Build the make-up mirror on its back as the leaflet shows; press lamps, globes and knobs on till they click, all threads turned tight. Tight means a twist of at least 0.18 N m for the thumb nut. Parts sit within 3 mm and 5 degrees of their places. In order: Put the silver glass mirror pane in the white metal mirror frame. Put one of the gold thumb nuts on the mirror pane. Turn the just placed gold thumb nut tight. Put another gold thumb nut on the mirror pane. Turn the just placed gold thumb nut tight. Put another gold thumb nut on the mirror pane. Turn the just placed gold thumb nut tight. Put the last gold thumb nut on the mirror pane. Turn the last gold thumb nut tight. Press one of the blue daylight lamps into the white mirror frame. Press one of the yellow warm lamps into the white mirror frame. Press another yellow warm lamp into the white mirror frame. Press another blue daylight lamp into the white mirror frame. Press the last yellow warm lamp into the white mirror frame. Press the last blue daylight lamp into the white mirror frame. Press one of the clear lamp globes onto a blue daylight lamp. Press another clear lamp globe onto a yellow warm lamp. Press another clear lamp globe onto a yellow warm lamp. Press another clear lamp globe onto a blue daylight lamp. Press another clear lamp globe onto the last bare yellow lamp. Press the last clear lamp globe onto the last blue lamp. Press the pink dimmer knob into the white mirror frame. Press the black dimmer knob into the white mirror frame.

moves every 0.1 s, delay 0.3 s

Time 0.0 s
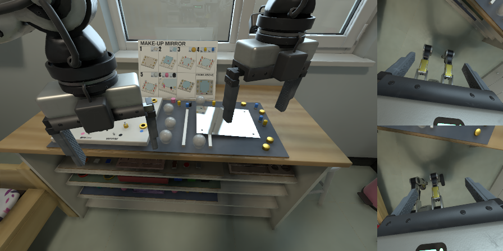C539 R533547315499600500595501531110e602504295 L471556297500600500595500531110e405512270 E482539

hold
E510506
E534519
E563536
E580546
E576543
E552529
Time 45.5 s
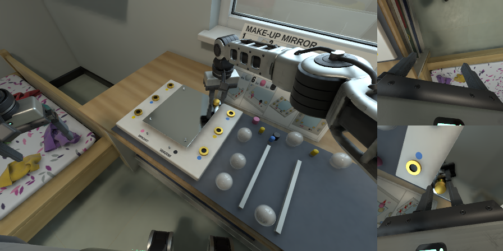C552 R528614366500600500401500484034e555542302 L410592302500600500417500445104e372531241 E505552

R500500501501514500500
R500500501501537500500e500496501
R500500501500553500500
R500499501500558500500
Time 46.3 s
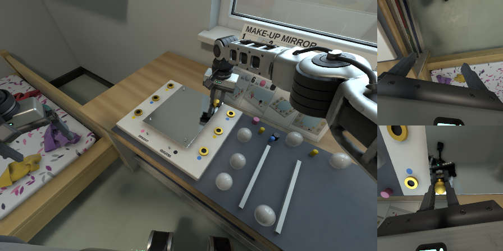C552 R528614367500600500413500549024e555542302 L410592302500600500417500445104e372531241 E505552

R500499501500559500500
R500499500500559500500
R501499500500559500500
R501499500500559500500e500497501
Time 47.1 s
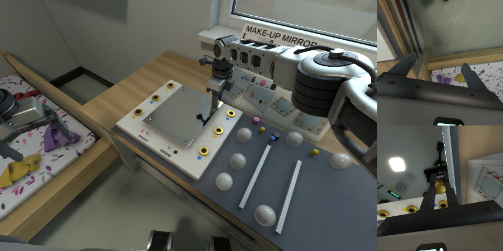C552 R528614366500600500564500577024e555541302 L410592302500600500417500445104e372531241 E505552

R500499500500559500500e499496500
R500499500500559500500
R500499500500559500500
R500499500500559500500
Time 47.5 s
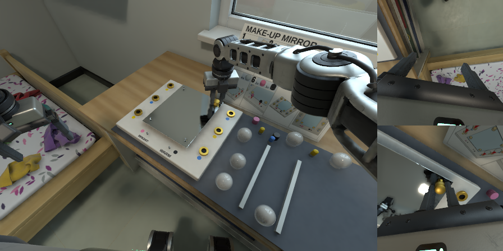C552 R528614366500600500600500500024e555541302 L410592302500600500417500445104e372531241 E505552

R500499500500559500500
R500499500500559500500e499496500
R500499500500559500500
R500499500500559500500
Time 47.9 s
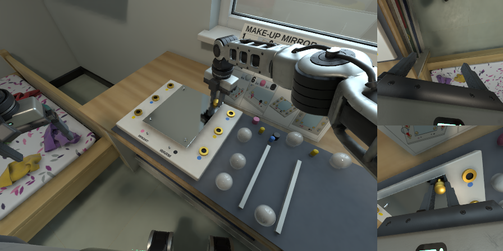C552 R528614366500600500564500423024e554541302 L410592302500600500417500445104e371531241 E505552

R500499500500559500500
R500499500501559500500
R500499500501546500500
R500499501500522500500
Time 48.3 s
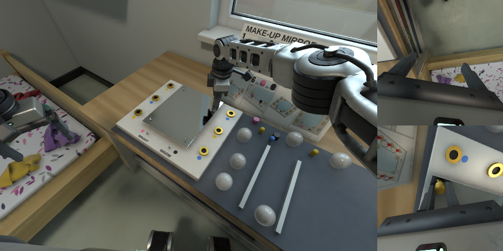C552 R528614366500600500482500402024e554540302 L410592302500600500417500445104e371531241 E505552

R500499501500506500500
hold
hold
R500499501500499500510
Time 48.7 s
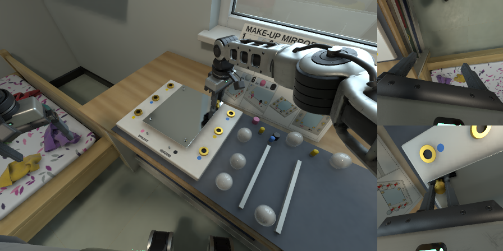C552 R528614366500600500427500431024e554540302 L410592302500600500417500445104e372531241 E505552

hold
R500499500500500500500
hold
R500500500500487500500
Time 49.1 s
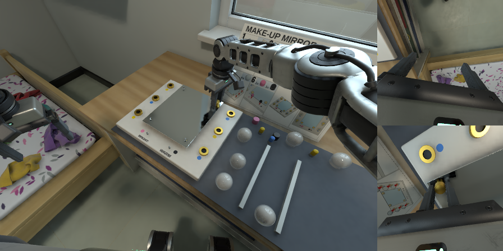C552 R528614367500600500427500431034e554540302 L410592302500600500417500445104e372531241 E505552

R500501499500464500500e502497500
R500501499500448500500
R501500500500442500500
R500500500500441500500
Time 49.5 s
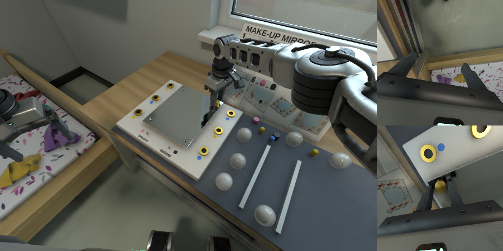C552 R528614367500600500438500422034e554540302 L410592302500600500417500445104e372532241 E505552

R500500500500442500500
R500500500500442500500e498498501
R500500500500442500500
R499499500500441500500
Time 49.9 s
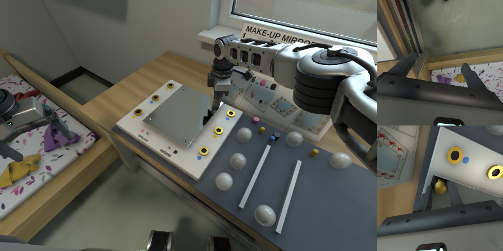C552 R529614367500600500508500400034e555540302 L410592302500600500417500445104e372531241 E505552

R500501499500441499500
R500501500500442499500
R500500500500442500500
R500500500500442500500
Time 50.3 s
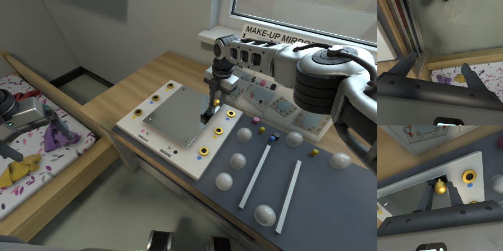C552 R528614367500600500587500450034e555540302 L410592302500600500417500445104e372531241 E505552

R501500500500442500500e499498501
R500500500499442500500
R500499501500442500500
R499500500500441500500
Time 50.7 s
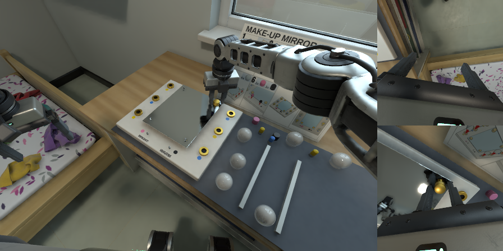C552 R529614367500600500597500523034e556541302 L410592302500600500417500445104e372531241 E505552

R500500500500441499500
R500500499500442500500
R500500500500442500500e501498500
R500500500500442500500
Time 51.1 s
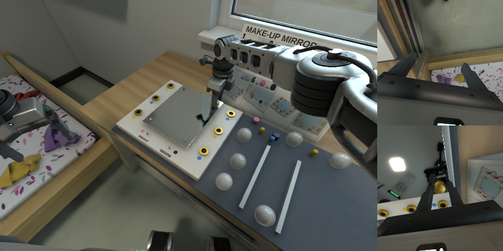C552 R528614367500600500535500594034e554542302 L410592302500600500417500445104e371531241 E505552

R499500500500442500500
R500501500500442500500
R501500501500441500500
R500500500500441500500e500498500
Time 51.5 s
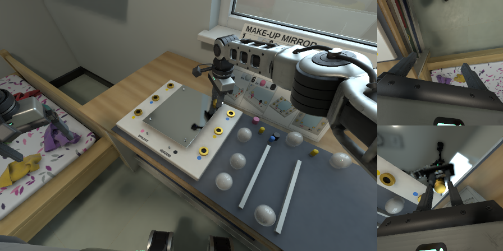C552 R528614366500600500451500587034e555541302 L410592302500600500417500445104e372531241 E505552

R500500500501442500500
R500500501501455500500
R500500500500478500500
R500500500499494500466
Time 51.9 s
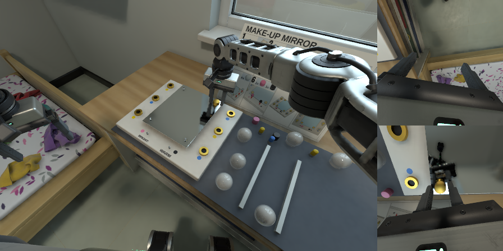C552 R528614366500600499404500529034e555542302 L410592302500600500417500445104e372531241 E505552

hold
hold
hold
R500500500501513500500
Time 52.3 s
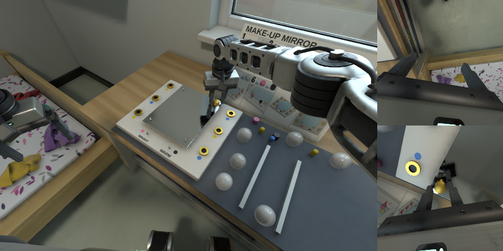C552 R528614367500600500401500488025e554542302 L410592302500600500417500445104e372531241 E505552

R500500500501535500500
R500500500500551500500
R500500500500556500500e499498500
R500500500500557500500
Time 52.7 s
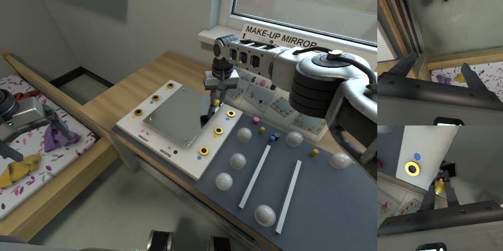C552 R528614367500600500400500496024e555542302 L410592302500600500417500445104e372531241 E505552

R500500500500557500500
R500500500500557500500
R500500500500557501500e500497501
R500500500500557501500
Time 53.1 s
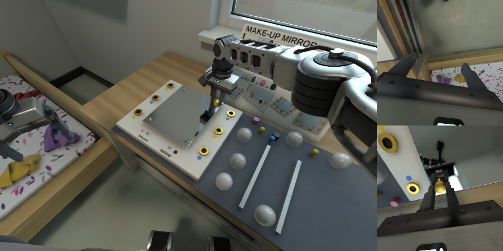C552 R529614367500600500435500576024e555541302 L410592302500600500417500445104e372531241 E505552

R500500500500557500500
R500500500500557500500
R500500500500557500500
R500500501500557500500
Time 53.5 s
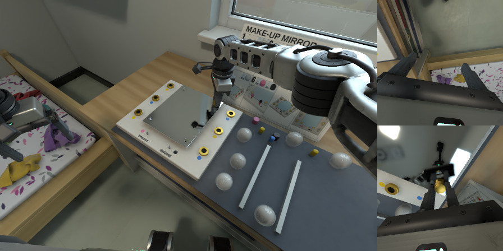C552 R529614366500600500513500599024e555541302 L410592302500600500417500445104e372531241 E505552

R500500501500557500500e498497500
R500500501500557500500
R500500501500557500500
R500500501501557500500
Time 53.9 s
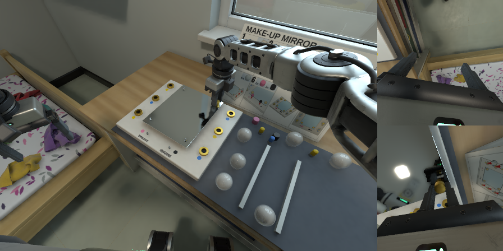C552 R528614366500600500577500564024e555541302 L410592302500600500417500445104e372531241 E505552

R500500501501557500500
R500500501500557500500e498497499
R500500501500557500500
R500500501500552500500
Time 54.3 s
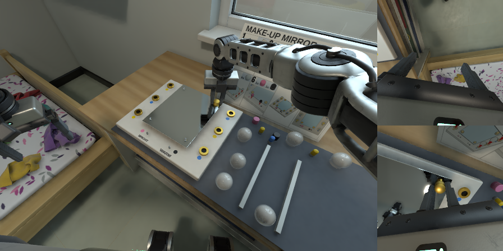C552 R528614366500600500599500485024e555540302 L410591302500600500417500445104e372531241 E505552

R500499500500543500500
R500499500500534500500
R500500501501525500500
R500500500501516500500
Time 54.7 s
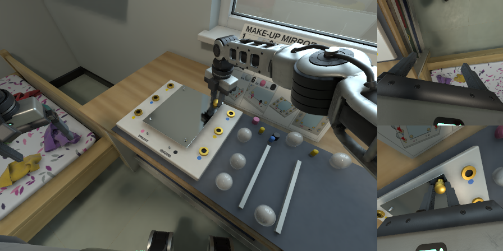C552 R528614367500600500558500419025e554540302 L410592302500600500417500445104e371531241 E505552

R500500500
hold
hold
hold
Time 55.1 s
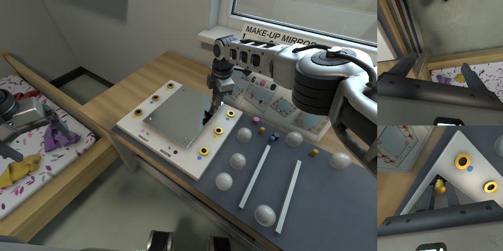C552 R528614367500600500524500403025e555540302 L410592302500600500417500445104e372531241 E505552

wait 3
R500501501500500500511
hold
R500501500
hold
R501493499
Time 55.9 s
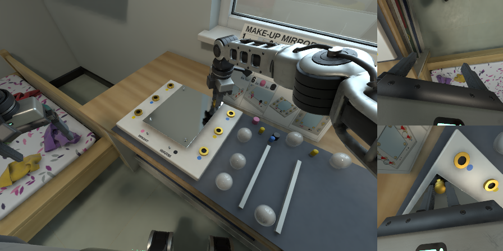C552 R529614367500600500523500403035e555540302 L410592302500600500417500445104e372531241 E505552

R503482498500499500500
R511477492500497500500e529478503
R523481483500493500500e546472498
R533486475499491500510
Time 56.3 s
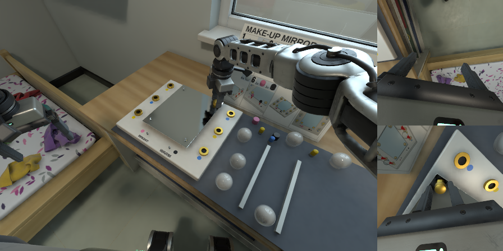C552 R529612366500600500523500403036e558538302 L410592302500600500417500445104e372531241 E505552

R539491469499490500500
R542495466499489500500
R543498465499488501500
R544499465499488500500e549489472
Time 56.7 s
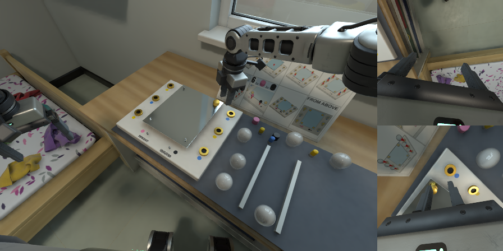C552 R539605359500600500533500406046e579528299 L410592302500600500417500445104e371531241 E505552

R544500465499489500500e544492471
R544500465499489500500e542494467
R544501465500488500500e538496466
R544501465499488500500
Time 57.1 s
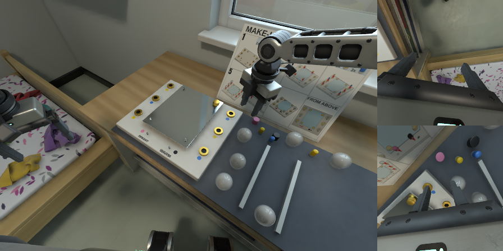C552 R555603346500600501547500412046e596524291 L410592302500600500417500445104e371531241 E505552

R544500466499489500500
R544501466499489499500
R543500466500489499500
R543500466500489500500
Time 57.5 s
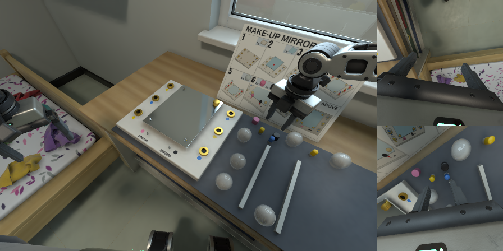C552 R574604331500600500562501421046e614522276 L410592302500600500417500445104e372531241 E505552

R543500465499488500500
R544500466499488500500
R543500466500489500500
R543500466500489499500
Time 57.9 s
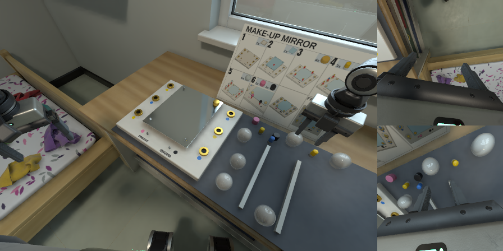C552 R595604314500600501575501434046e628525251 L410592302500600500417500445104e372531241 E505552

R543500466499489499500
R544500466499489500500
R544501466500488500500e496513457
R543502466500488500500e494516460
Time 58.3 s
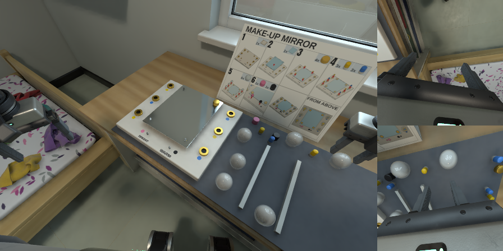C552 R614604299500600500586500448046e631530230 L410592302500600500417500445104e371531241 E505552

R543503466499488499500
R541506468499489499500
R534509473500491500500
R525509481500493500500
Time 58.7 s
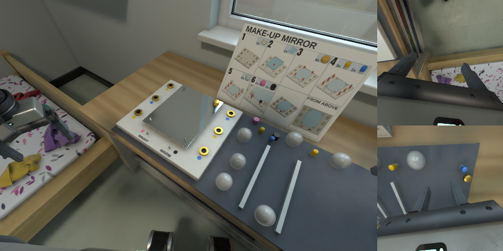C552 R631604286499600501592501462046e630534216 L410592302500600500417500445104e372531241 E505552

R513506490
hold
hold
hold
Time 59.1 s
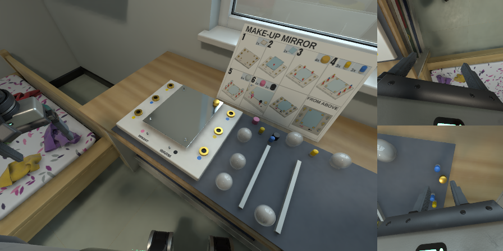C552 R645607275499600500597501475046e628537207 L410592302500600500417500445104e371531241 E505552

hold
R498512497
R496524494
R497530495
R499529498
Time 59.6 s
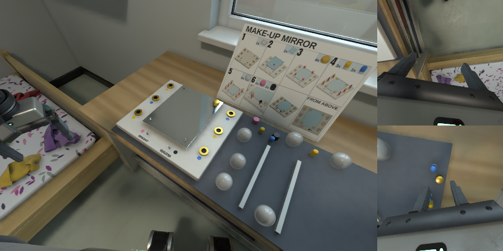C552 R646608274500600500597500476046e628536206 L410592302500600500417500445104e372531241 E505552

R500522500
R500514500e503495509
R500510500e502494506
R500508500e502495506
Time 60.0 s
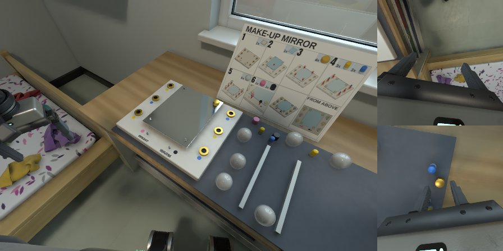C552 R645619272500600500597500476046e628536209 L410592302500600500417500445104e372531241 E505552

R500505500e501496503
R500502500500499500500
R500500500
hold
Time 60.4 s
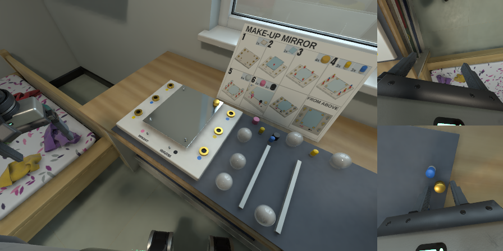C552 R645624272500600500597500475046e629533212 L410592302500600500417500445104e372531241 E505552

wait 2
R500500500500500500460
R500500500500500500460
R500500500500500500463
hold
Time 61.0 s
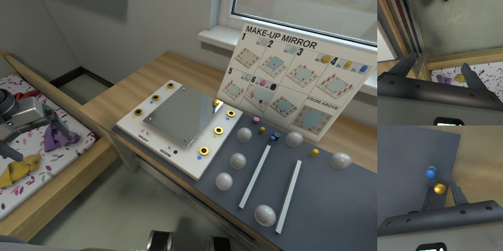C552 R645625272500600500597500476046e629533212 L410592302500600500417500445104e372531241 E505552

hold
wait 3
R500485500
R498470501500498500500
R488463504500489500500
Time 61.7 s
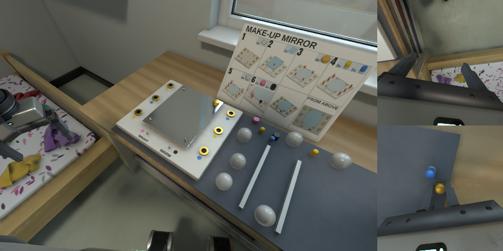C552 R645625272500600500597500476024e629533212 L410592302500600500417500445104e372531241 E505552

R476464508500478500500
R464472512500471500500
R455482516499468500500e502501507
R450490518499466500500
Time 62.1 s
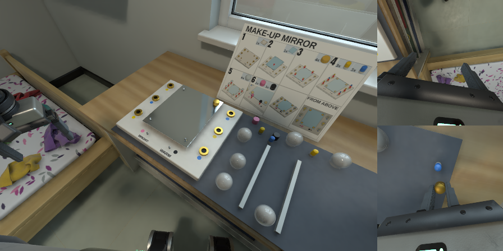C552 R642612274500600500599500487024e628533208 L410592302500600500417500445104e371531241 E505552

R448495519500466500500
R447499518500467501500
R448500518500467501500
R448500518500466501500
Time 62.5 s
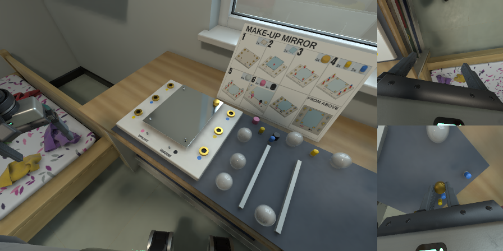C552 R622605280501600500594499535024e629533210 L410592302500600500417500445104e371531241 E505552

R448500518500466500500
R448500518500467500500
R448499518500467501500e495494554
R448500518500467501500e491493556
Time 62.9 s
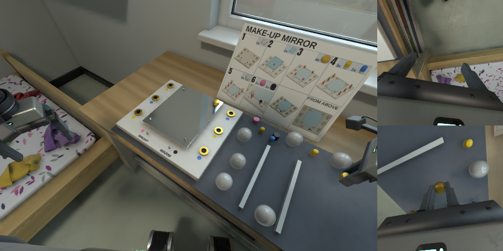C552 R597605289501600500560500580024e631530229 L410592302500600500417500445104e372531241 E505552

R448500519500467500500e484493558
R448500519500467500500e480495557
R449499518500466500500e475496554
R448500517500466501500e469497552
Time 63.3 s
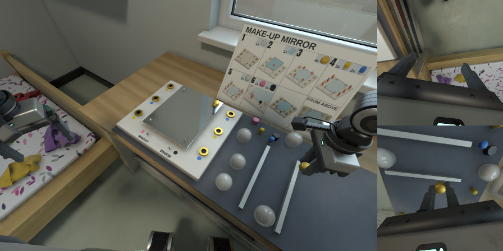C552 R577606296500600500520500598024e629529247 L410592302500600500417500445104e371531242 E505552

R448500518500467501500
R448499519500467501500
R448500518501467500500
R448500518501467501500
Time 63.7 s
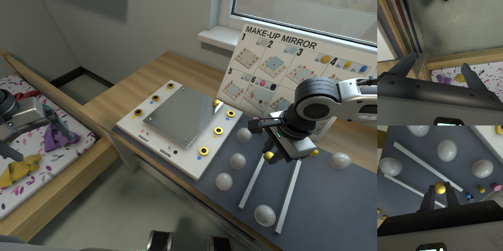C552 R552605305500600499464501593024e613527277 L410592302500600500417500445104e372531241 E505552

R448500518500466501500e453499532
R448500519500466500500
R449500518501467500500
R449502518501467501500
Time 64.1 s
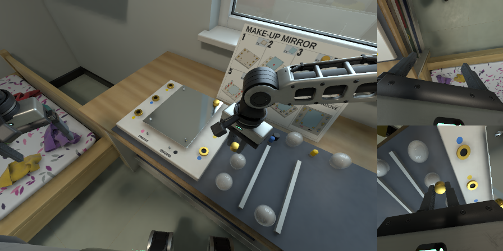C552 R529605313500600499423500564024e594527293 L410592302500600500417500445104e371531241 E505552

R450505518500467501500
R457508515500471500500
R468510511501478500500
R483507507501487501500
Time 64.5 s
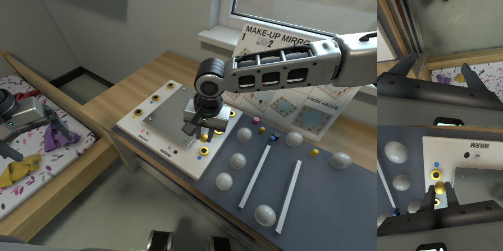C552 R510606319500600500403500525024e578529300 L410592302500600500417500445104e371531241 E505552

hold
hold
hold
R501507500
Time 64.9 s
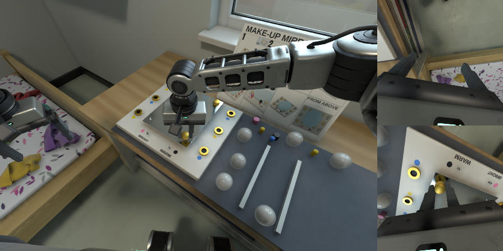C552 R498609323500600500400500497024e564533303 L410592302500600500417500445104e372531241 E505552

R501513500e497505500
R500514499e497505500
R500510499e498504500
R500506500
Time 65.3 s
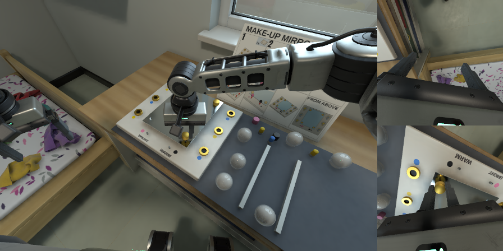C552 R499612324500600500400500498024e564535302 L410592302500600500417500445104e372531241 E505552

hold
hold
R500505500500523500500
R500505500500547500500
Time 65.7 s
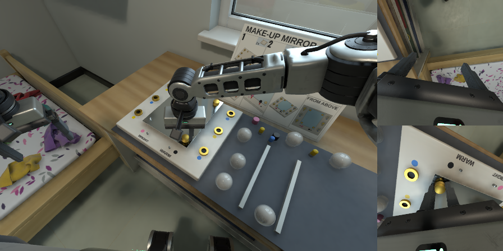C552 R498613324500600500400500498024e563535303 L410592302500600500417500445104e371532242 E505552

R500505500500557500500e499502500
R500505500500558500500e499501500
R500505500500558500500e499502500
R499504500500558501500e499504500
